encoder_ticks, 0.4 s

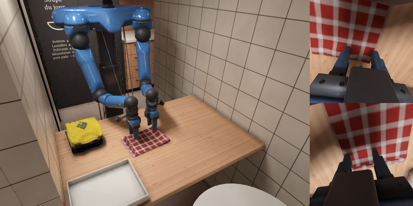R joints -20 17 93 -1 -107 -74, 516 -62 45, 5 0 -100, 100 6 5, 50. L joints -19 14 99 0 -110 -68, 498 73 54, 5 -2 -100, -100 -6 -5, 50. Torso joints 667. Base. Camera 1379 -391 829, -75 41 -52, 47 88 1
1820,2239,3109,2033,828,1211,50,1833,2204,3176,2047,799,1276,50,667,0,0,2048

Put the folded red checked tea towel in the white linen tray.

1788,2185,3181,2018,835,1237,50,1816,2160,3215,2043,842,1287,50,667,0,0,2048
